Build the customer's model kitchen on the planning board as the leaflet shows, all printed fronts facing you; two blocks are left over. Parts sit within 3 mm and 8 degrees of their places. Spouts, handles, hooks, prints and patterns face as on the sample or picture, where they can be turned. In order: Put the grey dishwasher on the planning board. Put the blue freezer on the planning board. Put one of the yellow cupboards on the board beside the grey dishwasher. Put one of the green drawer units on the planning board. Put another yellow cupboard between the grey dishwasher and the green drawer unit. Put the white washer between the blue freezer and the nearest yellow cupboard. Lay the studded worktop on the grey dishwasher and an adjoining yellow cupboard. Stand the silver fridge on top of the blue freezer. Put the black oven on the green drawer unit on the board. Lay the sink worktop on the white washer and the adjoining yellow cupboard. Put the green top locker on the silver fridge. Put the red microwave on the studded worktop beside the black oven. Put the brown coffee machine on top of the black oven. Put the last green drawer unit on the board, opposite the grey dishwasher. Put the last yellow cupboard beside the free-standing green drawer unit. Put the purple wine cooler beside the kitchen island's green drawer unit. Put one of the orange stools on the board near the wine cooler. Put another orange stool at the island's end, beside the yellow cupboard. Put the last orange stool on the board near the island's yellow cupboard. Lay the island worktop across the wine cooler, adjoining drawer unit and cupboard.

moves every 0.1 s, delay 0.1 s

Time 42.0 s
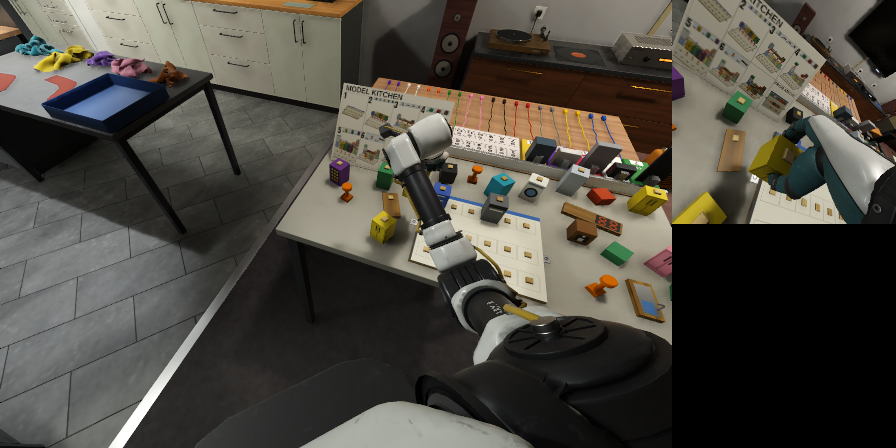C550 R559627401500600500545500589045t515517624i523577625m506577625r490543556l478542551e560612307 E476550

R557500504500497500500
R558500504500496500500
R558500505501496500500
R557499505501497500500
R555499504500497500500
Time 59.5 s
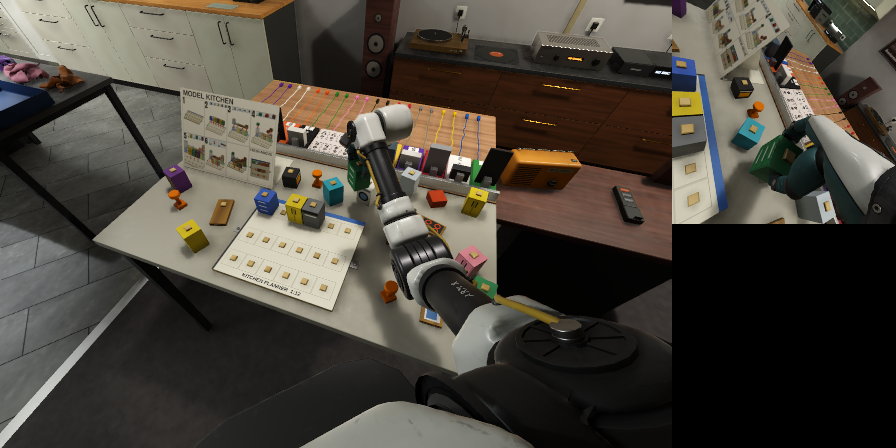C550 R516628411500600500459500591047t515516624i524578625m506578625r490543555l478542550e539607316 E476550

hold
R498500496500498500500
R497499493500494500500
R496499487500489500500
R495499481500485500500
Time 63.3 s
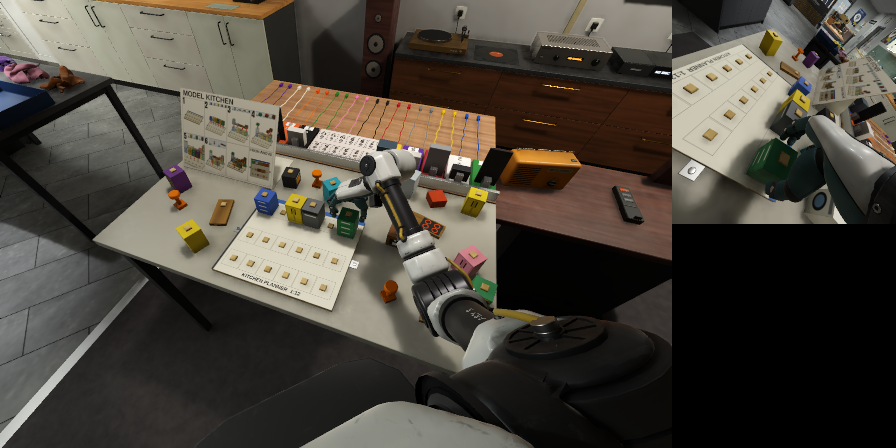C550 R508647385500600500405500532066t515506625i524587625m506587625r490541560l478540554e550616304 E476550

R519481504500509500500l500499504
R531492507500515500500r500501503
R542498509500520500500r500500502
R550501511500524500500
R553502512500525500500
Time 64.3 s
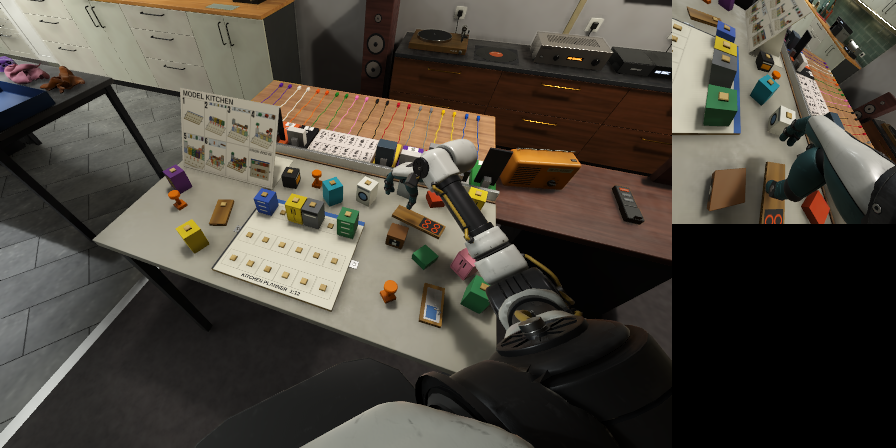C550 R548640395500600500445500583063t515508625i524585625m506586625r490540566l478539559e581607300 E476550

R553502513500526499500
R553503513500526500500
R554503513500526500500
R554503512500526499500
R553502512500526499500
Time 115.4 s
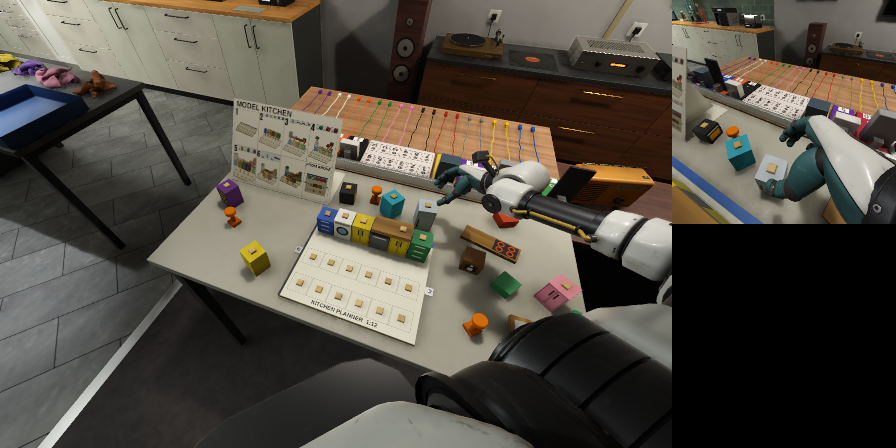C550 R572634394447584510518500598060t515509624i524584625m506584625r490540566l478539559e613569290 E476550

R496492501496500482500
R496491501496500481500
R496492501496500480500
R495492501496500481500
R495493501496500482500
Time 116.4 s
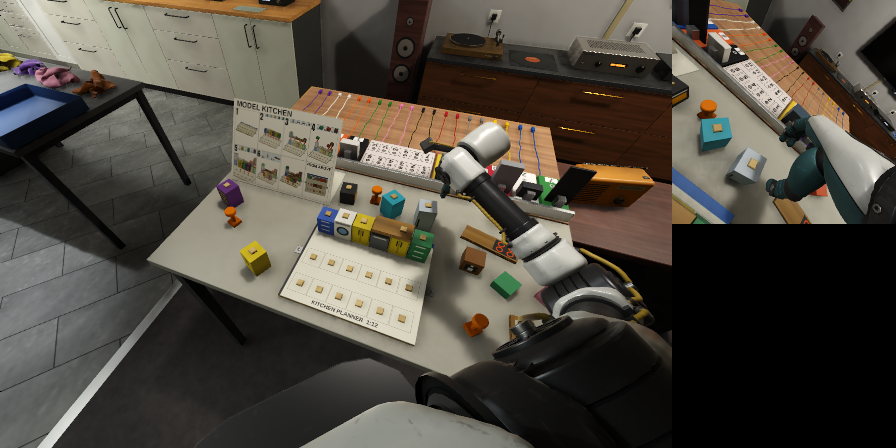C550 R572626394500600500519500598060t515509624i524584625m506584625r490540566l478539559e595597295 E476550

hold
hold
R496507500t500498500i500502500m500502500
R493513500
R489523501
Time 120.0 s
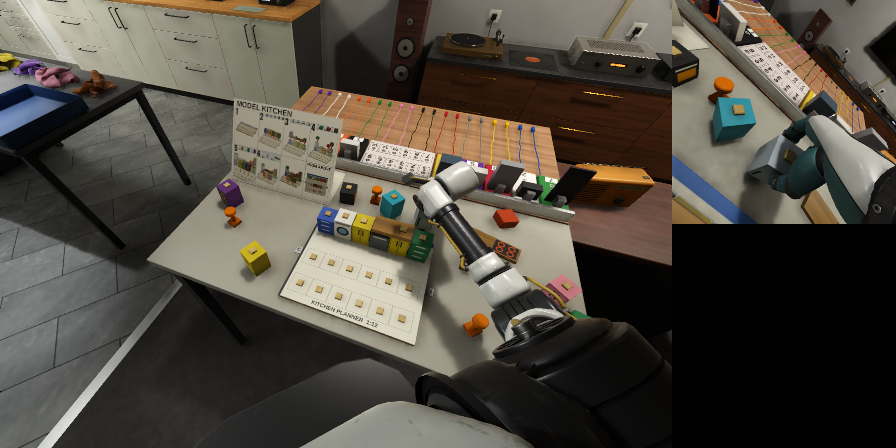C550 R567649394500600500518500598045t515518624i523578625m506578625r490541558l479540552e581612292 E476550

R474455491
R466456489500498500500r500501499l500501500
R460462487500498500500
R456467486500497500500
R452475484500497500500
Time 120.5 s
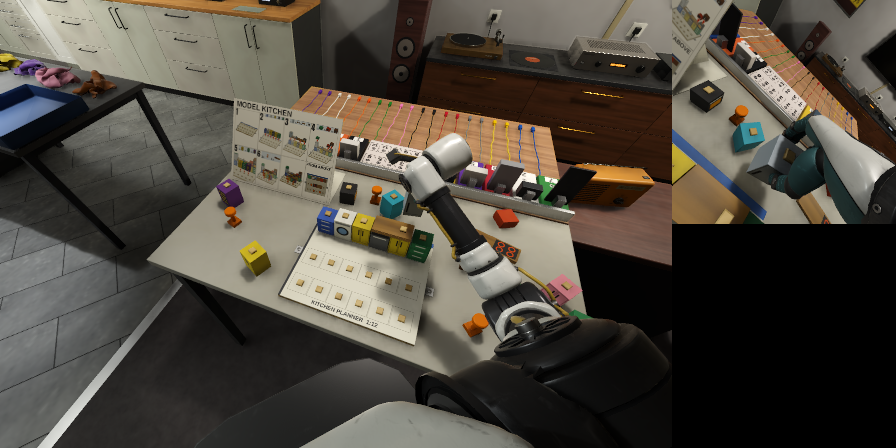C550 R550627388500600501515499599045t515518624i523578625m506578625r490542556l478542551e574614296 E476550

R449483483500497500500
R446492482499497500500
R446499482499497500500
R450503483500497500500
R458504485500498500500
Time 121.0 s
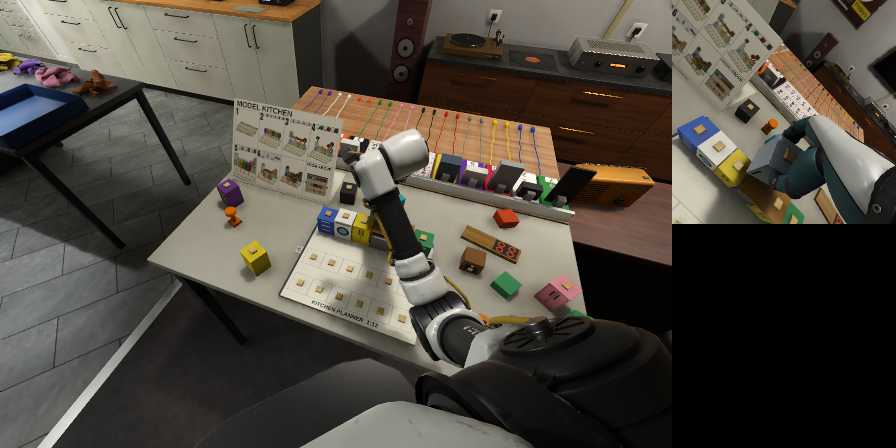C550 R525622379500600500510500600045t515518624i523578625m506578625r490542556l478542551e542623294 E476550

R471503489500498500500
R481503493
hold
R496501499
R499500499
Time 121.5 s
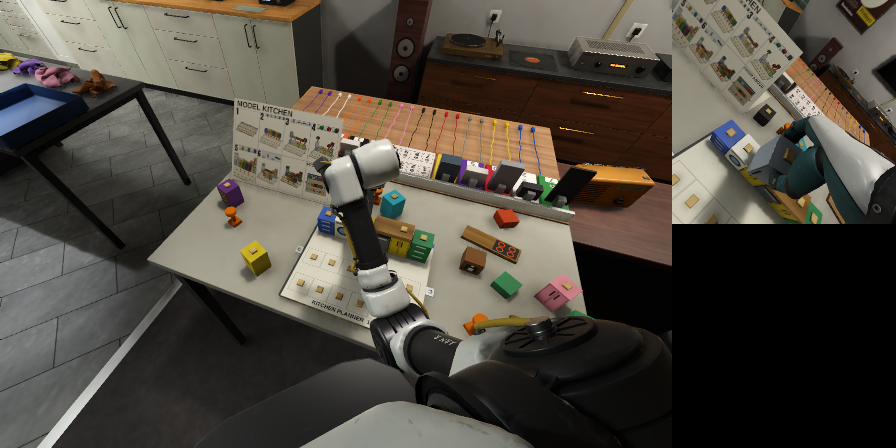C550 R516623376500600500508500600045t515518624i523578625m506578625r490542556l478542551e530624291 E476550

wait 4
R500500499
hold
hold
hold
B502503498
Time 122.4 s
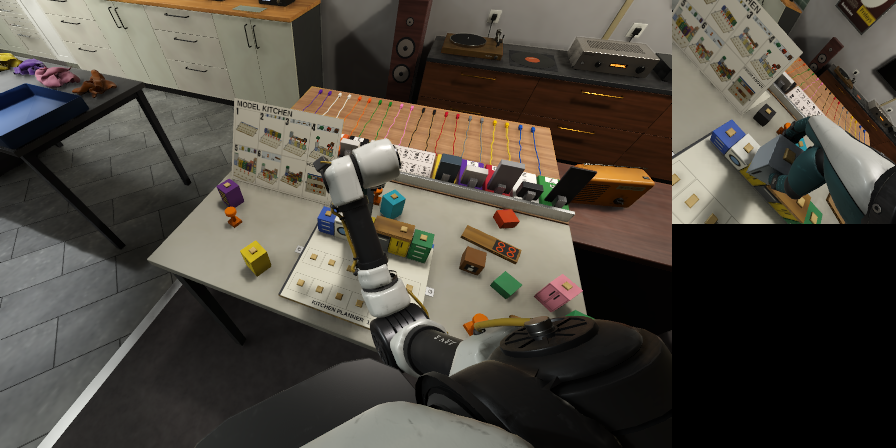C550 R516623376500600500508500600045t515518624i523578625m506578625r490542556l478542551e530624291 E476550

B507510493
B515520485
R495501500500500499500 B523531476
B530540469
B535546464
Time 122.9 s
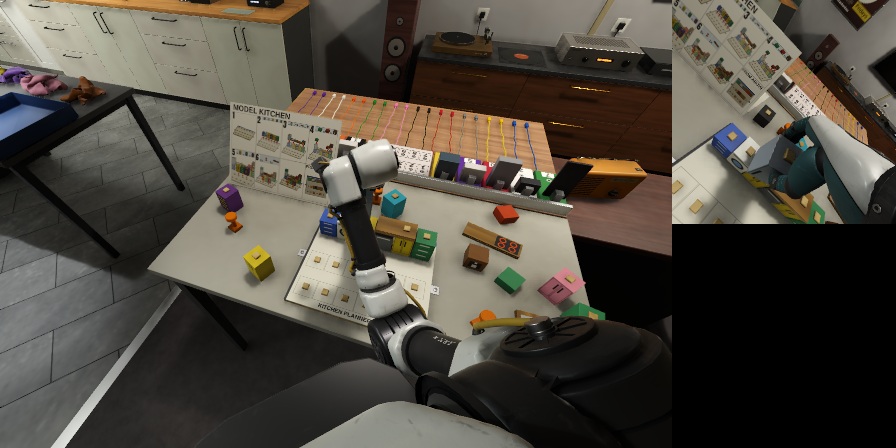C550 R515623376500600500508500600045t515518624i523578625m506578625r490542556l478542551e527624291 E476550

B538549462
B540551460
B539550461
B537548463
B531541468
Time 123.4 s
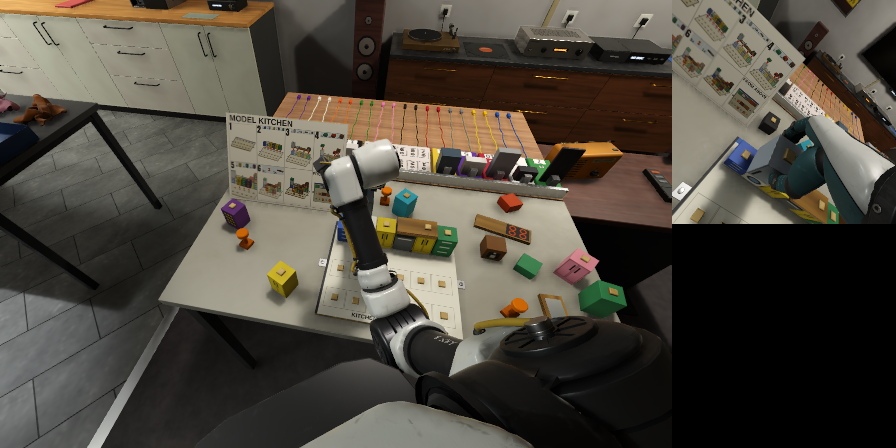C550 R516623376500600500508500600045t515518624i523578625m506578625r490542556l478542551e533624291 E476550

B526534474
B519525481
B510514489
hold
hold
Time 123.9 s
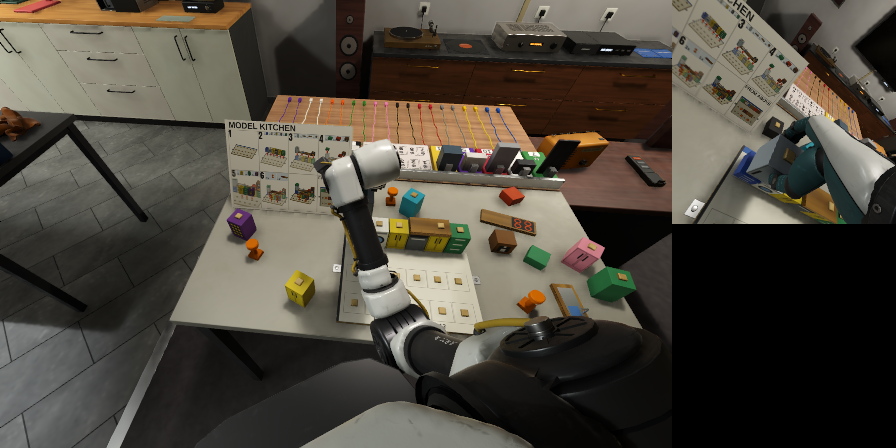C550 R517624376501600500508500600045t515518624i523578625m506578625r490542556l478542551e532624290 E476550

hold
hold
hold
hold
hold
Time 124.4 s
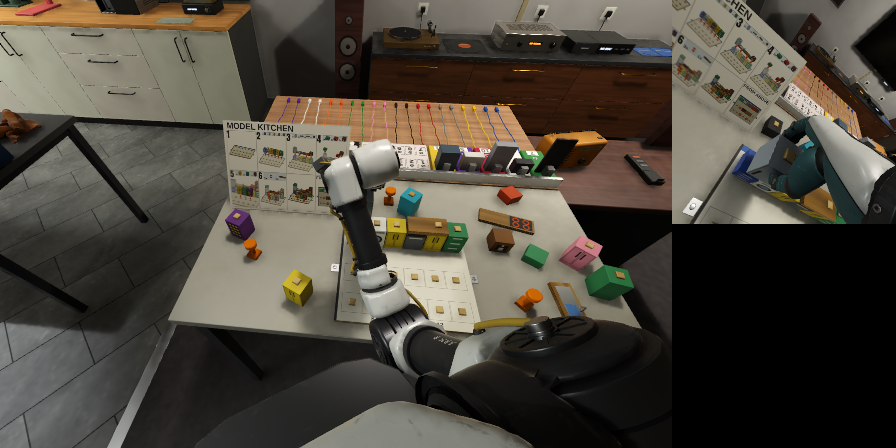C550 R516623376500600500508500600045t515518624i523578625m506578625r490542556l478542551e530624291 E476550

hold
hold
hold
R497501501
R495502504500499500500
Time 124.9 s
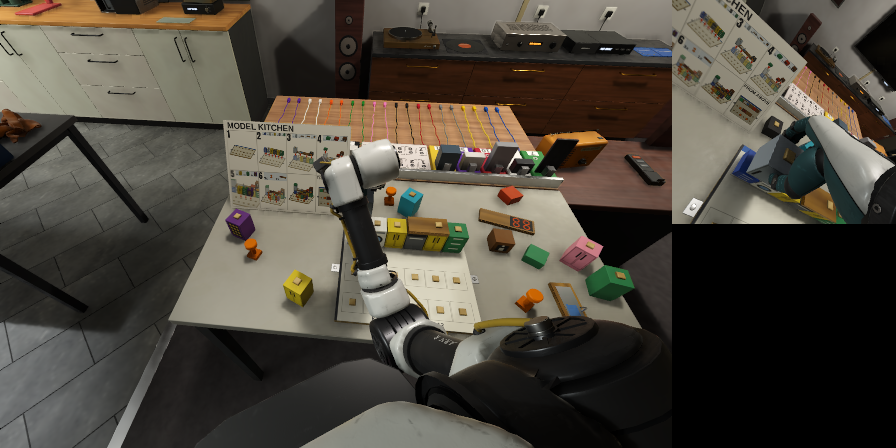C550 R516624376500600500508500600045t515518624i523578625m506578625r490542556l478542551e530624291 E476550

R495503504
R497505502
R499515500
R499524499
R499523499
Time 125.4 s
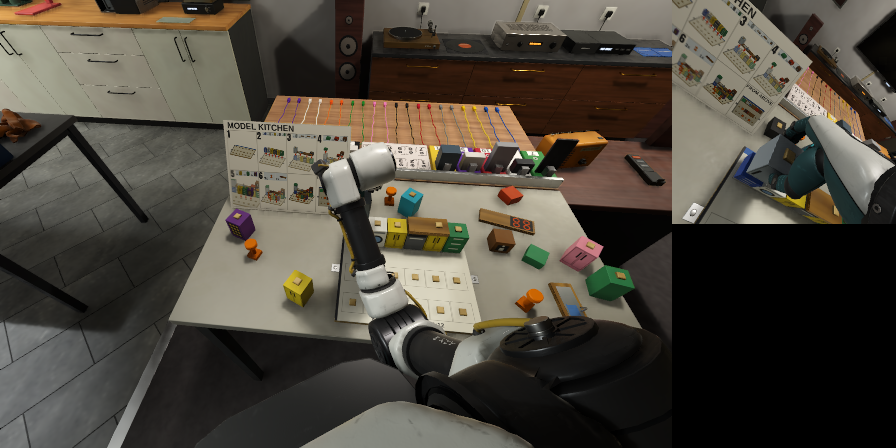C550 R515628378500600500507500600045t515518624i523578625m506578625r490542556l478542551e530624290 E476550

R499513499
R499507499
R499506499
R499505499
hold
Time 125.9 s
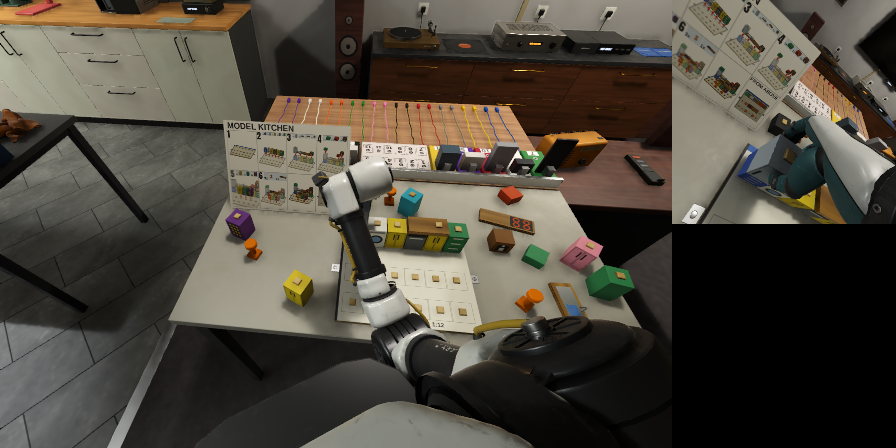C550 R515634378500600501507500600045t515518624i523578625m506578625r490542556l478542551e531626287 E476550

hold
R499502499t501517497i499491499m500492498
R499501499t500499500i500499500m500499500
Rt500498500i500502500m500502500
R499499499t500496500i500504500m500504500
R499494499t500491500i500509500m500509500r500499502l500499501
R499486499i500508500m500508500r500499504l501498505
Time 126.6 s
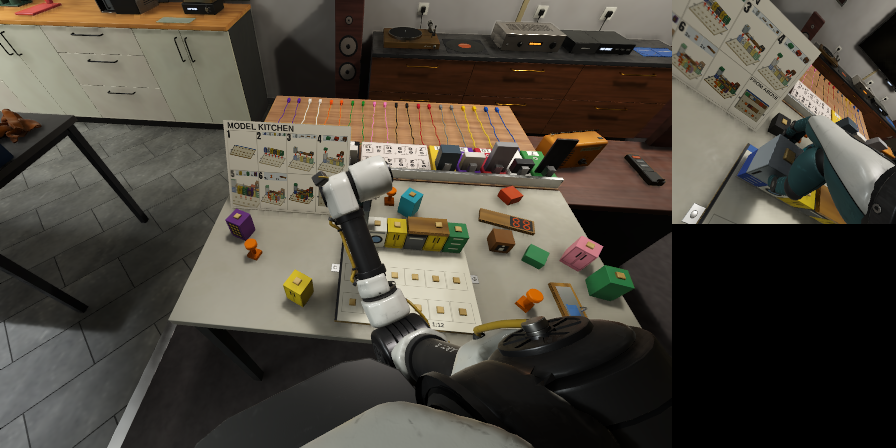C550 R515633378500600500507500600052t515514624i523581625m506581625r490542556l478542551e531626287 E476550

R499475500t500495500i500502500m500502500l500499503
R500468501t500498500i501500500m501500500r500499506l501499505
R501472508500499500500i500499500m500499500l501499504
R503484517500498500500r500499505
R506495531500497500500r500500502l500499502
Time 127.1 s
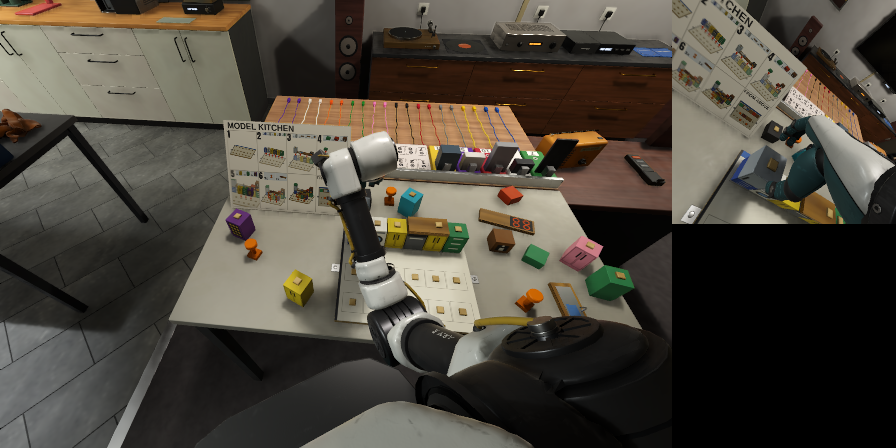C550 R515620381500600500506500600065t515507624i524586626m506586625r490540564l479539558e530622296 E476550

R508502542500496500500r500500502
R509513549500496500500l500500501
R508523550500496500500
R508534547501496500500
R507541541501496500500
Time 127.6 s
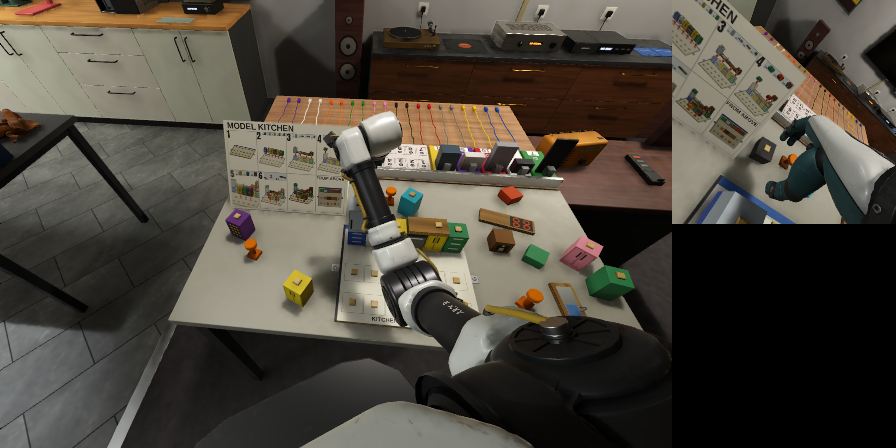C550 R519626402500600499500501600065t515507624i523586625m506586625r490540566l479539559e535614307 E476550

R505546532501497500500
R504545523
R502537512502499500500
R500525504
R499513499
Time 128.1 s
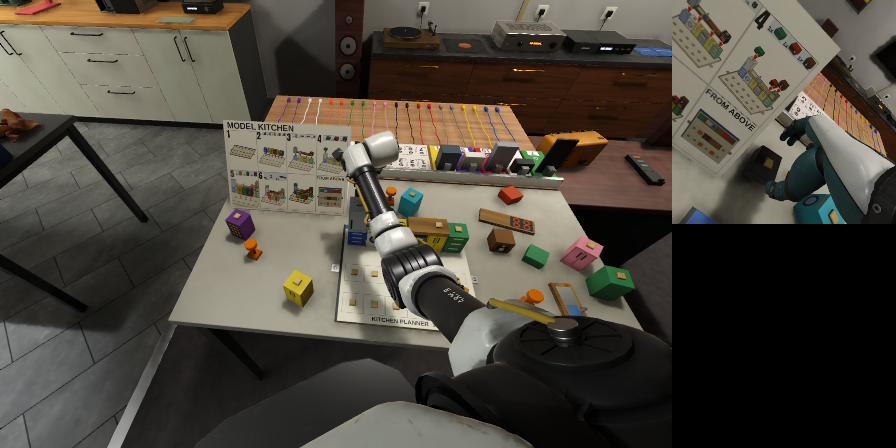C550 R521647415500600500496500600065t515507624i523586625m506586625r490540566l479539560e535610312 E476550

hold
hold
hold
R500507500
R500514500500501500500
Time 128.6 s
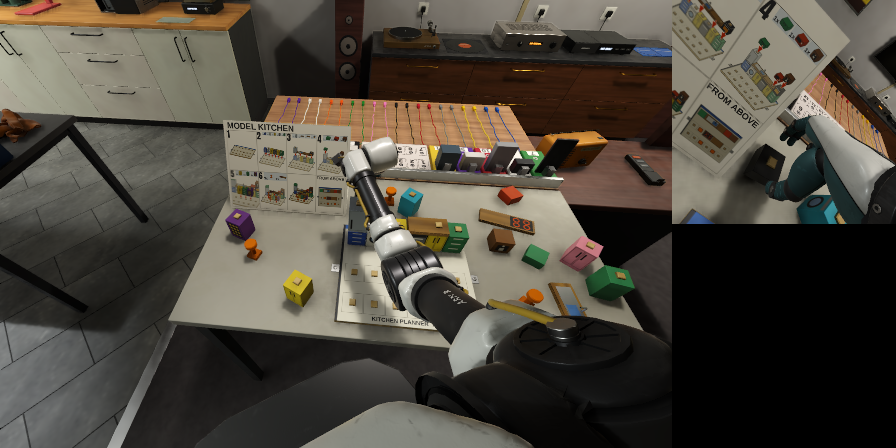C550 R521649415500600500496500600065t515507624i523586625m506586625r490540566l479539560e535610312 E476550

R500521500
R499524499
R499524499
R499521498t500504500i500496500m500496500
R499513499500500500500t500508500r500500499l500500499
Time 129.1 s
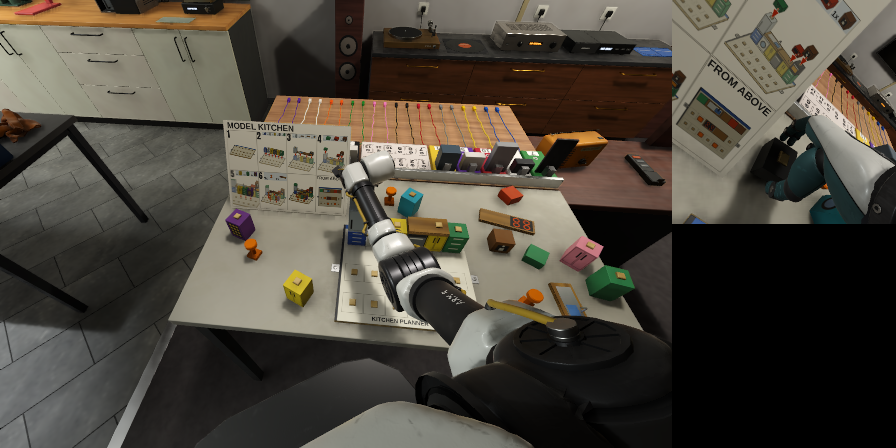C550 R521659416500600500496500600065t515507624i523586625m506586625r490540566l479539560e534610312 E476550

R499507499t500504500r500500499l501500500
R500502499t501510499i500495499m500495499l500500499
Rt500499500i501500500m501500500r500500501l500500501
Rt500504500i500495500m500495500
R499500499t500505500i500497500m500497500r500501500
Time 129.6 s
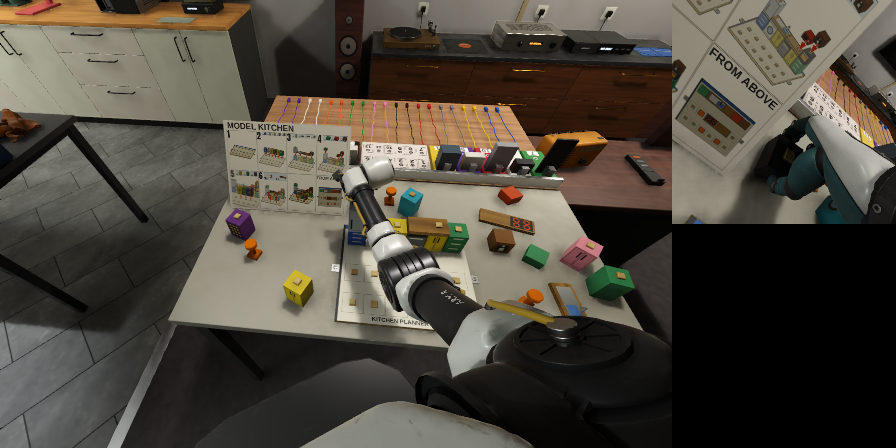C550 R521662415500600500496500600052t515514624i524581625m506581625r490540566l478539559e533610312 E476550

Rt501519497i499490499m500491498r500500497l501500498
Rt502531493i499486498m500487497
Rt503532491i499484497m499485496r500500497l501500497
Rt503533491i498482497m499483496r500500497l501500497
Rr500500497
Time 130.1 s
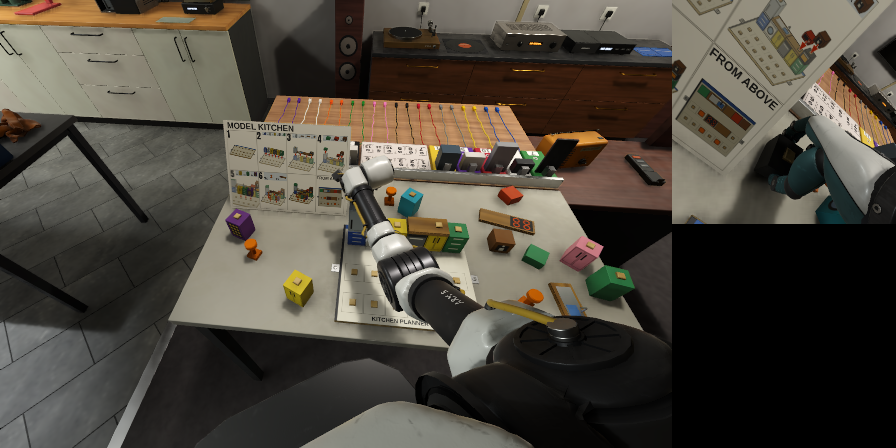C550 R521662415500600500496500600047t515517624i524579625m506579625r490540563l479539557e533610312 E476550

Rr500500497l500500498
Ri499482497r500500497l500500498
hold
Rr500501497l500501498
R500500499
hold
Rt502533491r499501499l500501499
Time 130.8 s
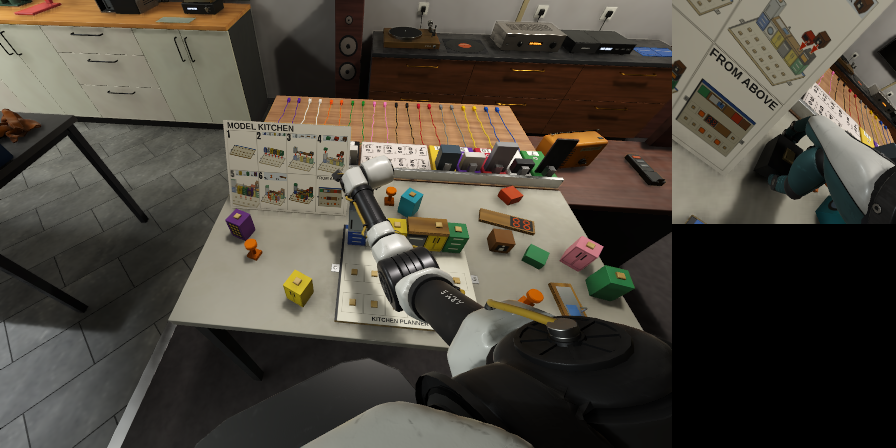C550 R521662415500600500496500600047t515517624i524578625m506579625r490541557l479540553e533610312 E476550

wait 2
R500493499500501500500r500501499l500501499
R500484498500503500500
R501469497500508500500
R503459494500514500500
R504451493500521499500
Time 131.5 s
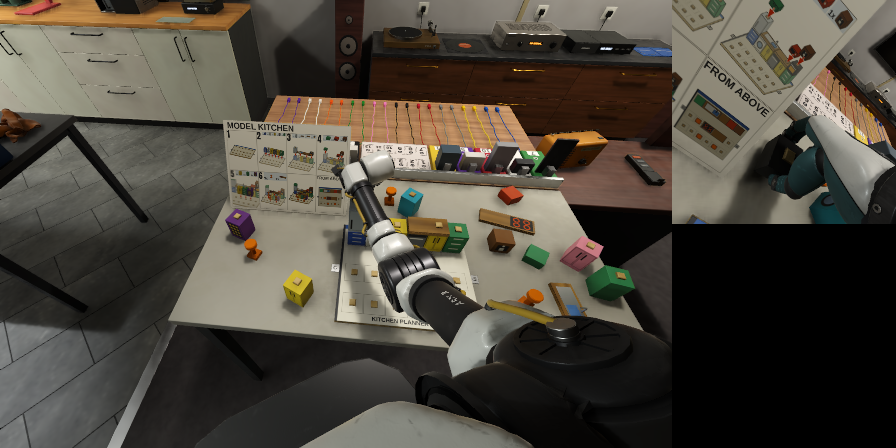C550 R522653415500600500504500600047t515517624i524578625m506579625r490542556l478542551e533611311 E476550

R505450491500527499500
R506453491500530500500
R506461490500531500500
R506475490500530500500
R506487490500531499500
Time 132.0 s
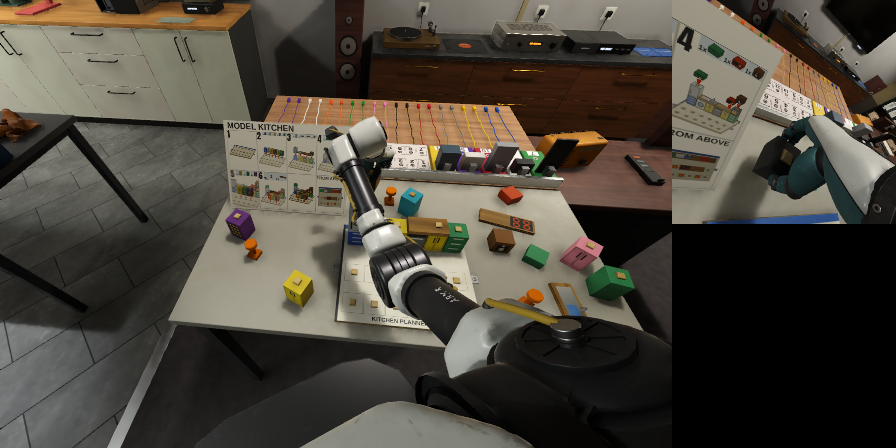C550 R525631411499600500550500587047t515517624i524578625m506579625r490542556l478542551e527607314 E476550

R506497490499531499500
R506499490499531500500
R507499490500530500500
R507500490500530500500
R505500491500528499500
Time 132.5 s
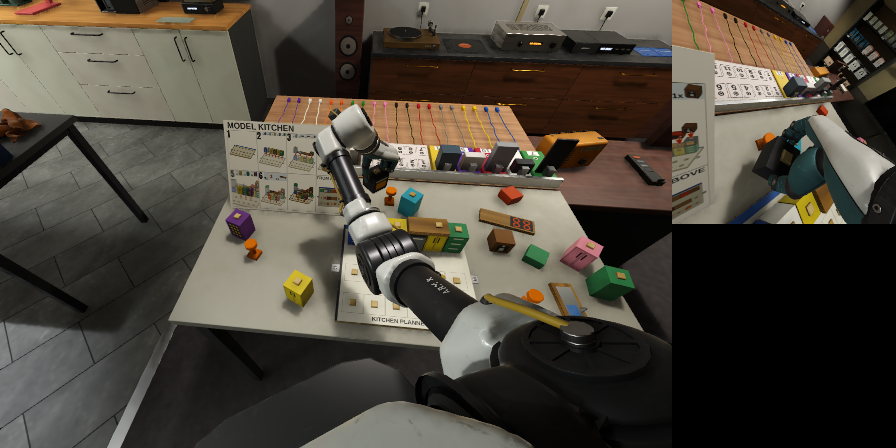C550 R529629406499600500587500549047t515517624i524578625m506579625r490542556l478542551e522601318 E476550

R504499492500524499500
R503499494500517500500
R502500496500510500500
R501500497500505500500
hold
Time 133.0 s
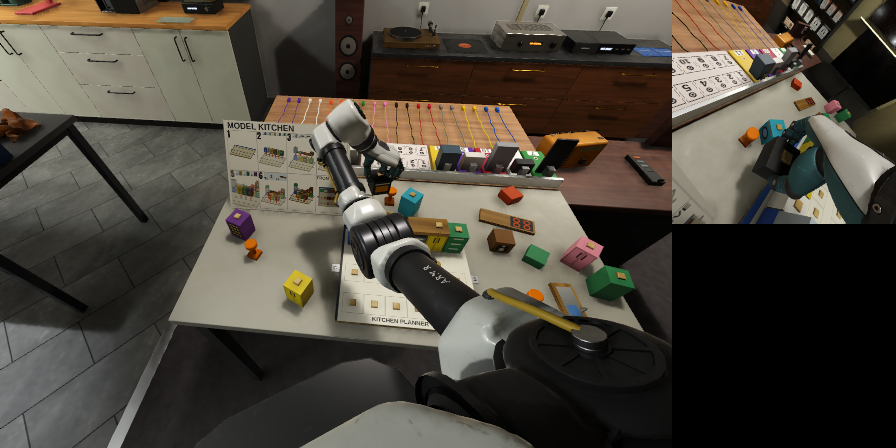C550 R531629404500600500598500520047t515517624i524578625m506579625r490542556l478542551e520597321 E476550

hold
hold
B497499495
B490498482
B479496464
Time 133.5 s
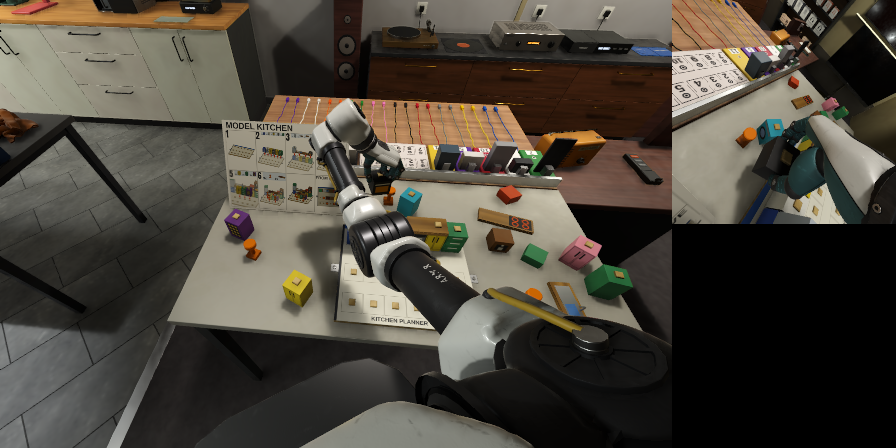C550 R531630403500600500598500518047t515517624i524578625m506579625r490542556l478542551e520596321 E476550

B470495448
B465494440
B464494438
R498500500 B468494445
B478496461
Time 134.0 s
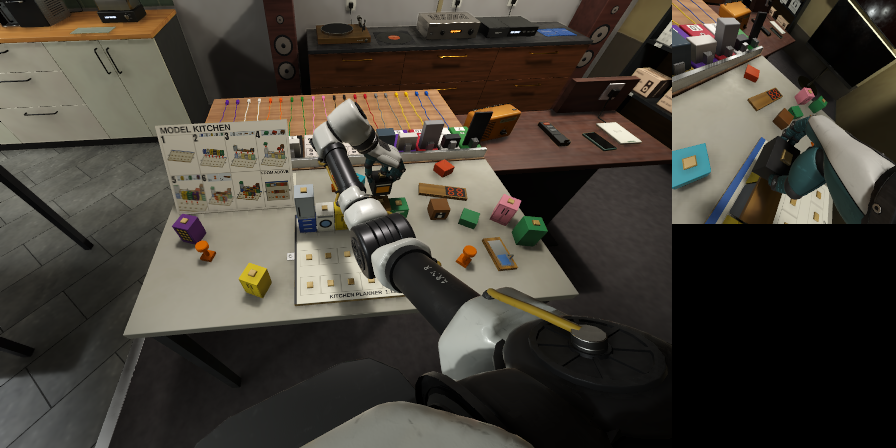C550 R530629404500600500598500518047t515517624i524578625m506579625r490542556l478542551e519597322 E476550

B489498480
hold
hold
hold
hold
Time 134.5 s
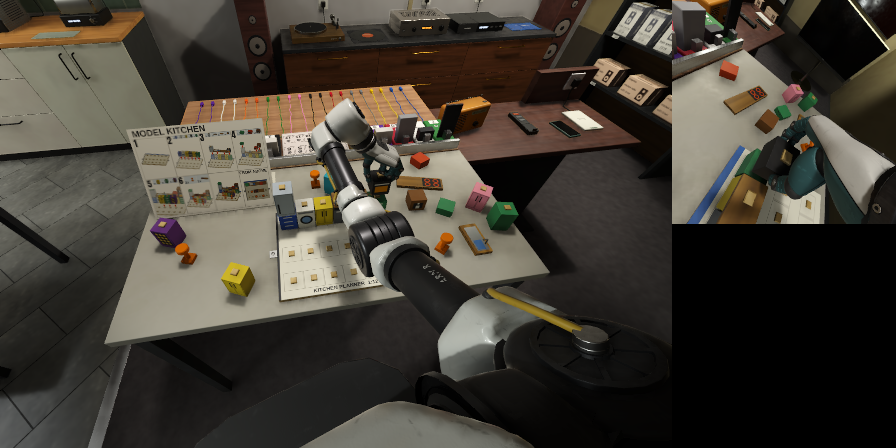C550 R530629404500600500598500518047t515517624i524578625m506579625r490542556l478542551e520596320 E476550

hold
hold
hold
hold
R497502501499500499500
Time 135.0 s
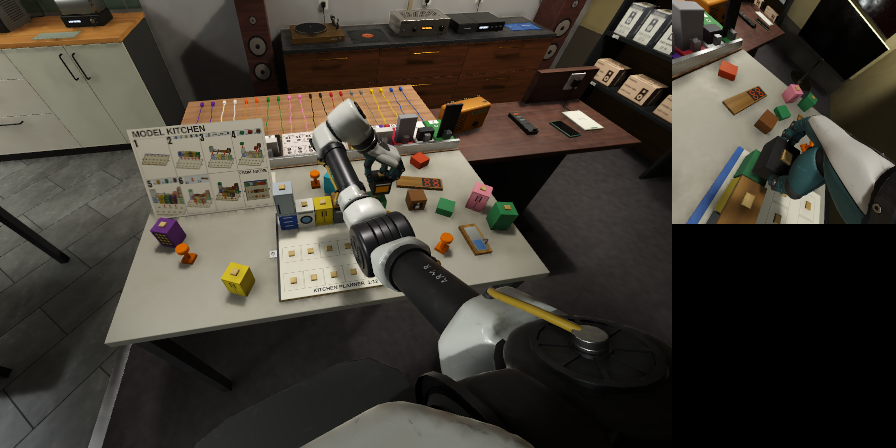C550 R531629404500600500598500518047t515517624i524578625m506579625r490542556l478542551e520596321 E476550

R496506501499500498500
R497512501
R499518499
R500516499
R499511498
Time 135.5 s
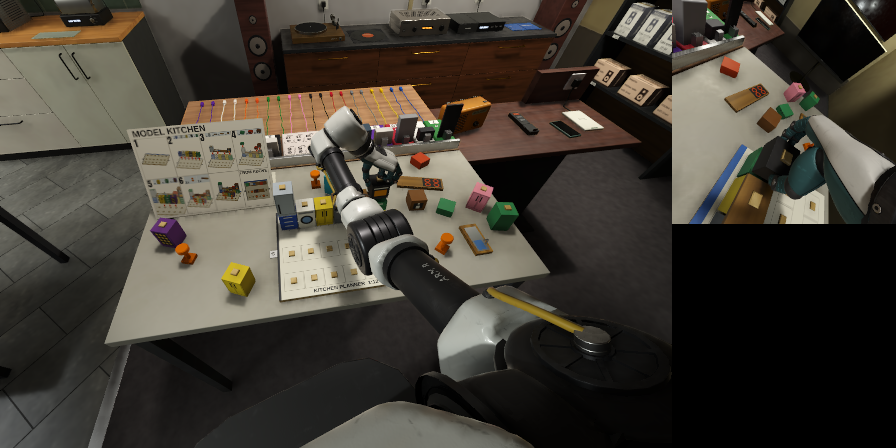C550 R530636404502600499598498518047t515517624i524578625m506579625r490542556l478542551e519596321 E476550

R499506499
R499506498
hold
R499502499
hold
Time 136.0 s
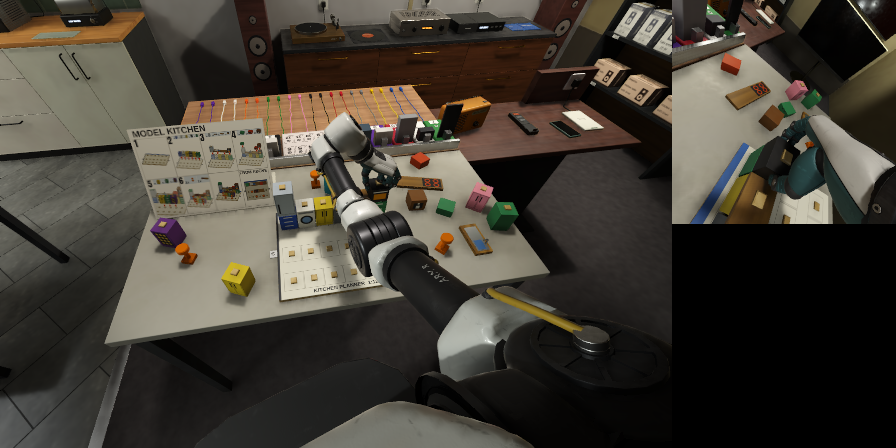C550 R530638404502600499598498518047t515517624i524578625m506579625r490542556l478542551e519596321 E476550

hold
Rt504533491r500501500
Rt502517497i499491499m500492498
R498501499t499500500i500499500m500499500r500499500
R498501500t500498500i500502500m500502500r500499500
Rt500496500i500504500m500504500
R499496499t501490500i500509500m500509500r500499502l500499501
